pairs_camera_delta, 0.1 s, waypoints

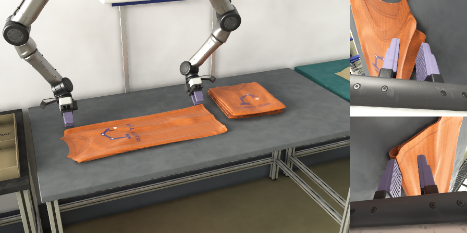R 115 -77 2049, 26 93 -28, 24 -34 -91, 28. L -468 26 1859, 25 93 -28, -23 34 91, 28. Base. Camera 1718, -1 -89 -46

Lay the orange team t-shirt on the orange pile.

R: position x=-5 y=-27 z=-1 rotation rx=+4.5 ry=-0.3 rz=+1.6 | L: position x=-4 y=-26 z=+0 rotation rx=+4.4 ry=-0.7 rz=+1.4 | base forward=+0 left=+0 turn_left=+0.0
